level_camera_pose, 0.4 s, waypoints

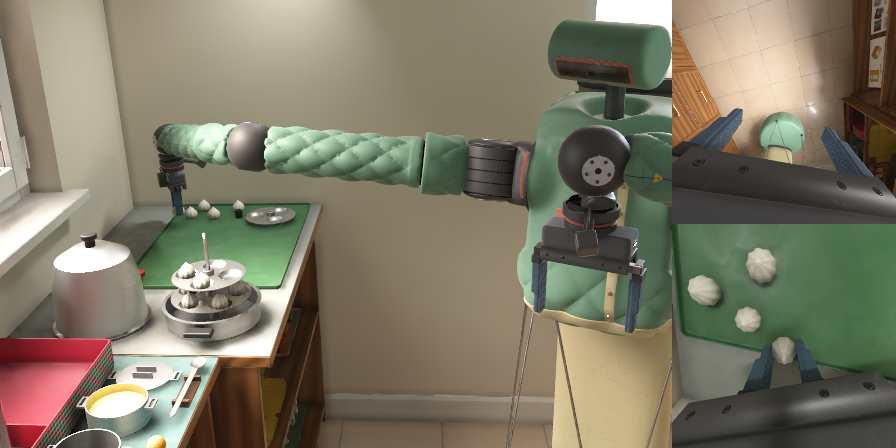R -494 776 2171, 0 100 0, 37 0 -93, 31. L 305 508 947, 0 100 0, -84 0 54, 110. Base. Camera 830, -2 36 93, 100 5 0
R377694793500600500537500407031 L576627487500600500416500554110 B500500500

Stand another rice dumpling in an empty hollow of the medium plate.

R378682788500600500537500407029 L577627487500600500416500554110
